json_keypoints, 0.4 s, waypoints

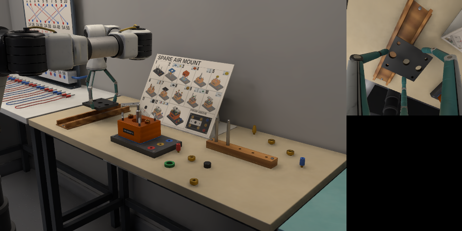R 615 -101 78, 1 0 -100, -45 -89 0, 110, tips 0 -57 199, 55 31 200, -55 31 200. Base. Camera -829 -868 532, 91 27 -31, 28 -96 -1
{"arm": {"points": [614.0, -101.0, 198.3, 644.4, -43.1, 78.5, 585.5, -159.0, 78.1], "thumb": [0.0, -57.3, 199.3], "index": [55.3, 31.1, 199.7], "middle": [-55.3, 30.9, 199.6]}, "base": [0.0, 0.0, 0.000]}

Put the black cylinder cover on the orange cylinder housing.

{"arm": {"points": [554.9, -181.1, 248.3, 581.4, -129.8, 128.3, 529.1, -232.8, 128.3], "thumb": [0.0, -38.7, 198.5], "index": [20.3, 19.0, 196.7], "middle": [-21.3, 18.9, 196.6]}, "base": [-0.1, -0.6, 0.001]}
